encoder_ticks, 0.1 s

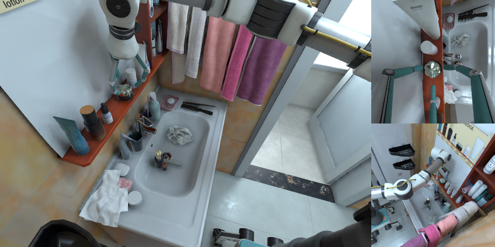R joints 95 28 -86 48 -105 88 53, 770 -252 486, 24 -17 -96, -80 53 -30, 66, tips 0 -39 200, 34 20 200, -34 20 199. Torso joints 511. Base. Camera 453 211 895, 13 -65 -75, -96 -27 6
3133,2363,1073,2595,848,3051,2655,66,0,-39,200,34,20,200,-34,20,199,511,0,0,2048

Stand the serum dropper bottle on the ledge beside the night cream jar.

3146,2369,1070,2652,846,3060,2640,43,0,-26,200,23,14,200,-24,14,199,511,0,0,2048
